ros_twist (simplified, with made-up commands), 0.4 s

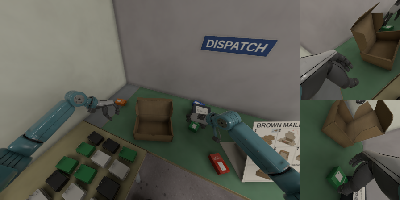R 562 -221 79, 35 -21 -91, 52 85 0, 74, tips 15 2 124, 21 92 125, 4 92 125. L 512 282 133, -10 -24 -97, -92 39 0, 35, tips 15 -22 125, 22 -72 125, 4 -72 125. Base. Camera 148 11 602, 75 10 -66, 13 -99 0

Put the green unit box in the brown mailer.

right_twist: {linear: {x: 0.022, y: -0.015, z: -0.032}, angular: {x: 0.00, y: 0.00, z: 0.00}}
right_gripper: {position: 0.075}
right_thumb: {thumb_x: 0.000, thumb_y: 0.000, thumb_z: 0.000}
right_index: {index_x: 0.000, index_y: 0.000, index_z: 0.000}
right_middle: {middle_x: 0.000, middle_y: 0.000, middle_z: 0.000}
left_twist: {linear: {x: -0.001, y: 0.000, z: 0.000}, angular: {x: 0.00, y: 0.00, z: 0.00}}
left_gripper: {position: 0.035}
left_thumb: {thumb_x: 0.000, thumb_y: 0.000, thumb_z: 0.000}
left_index: {index_x: 0.000, index_y: 0.000, index_z: 0.000}
left_middle: {middle_x: 0.000, middle_y: 0.000, middle_z: 0.000}
cmd_vel: {linear: {x: 0.000, y: 0.000}, angular: {z: 0.000}}
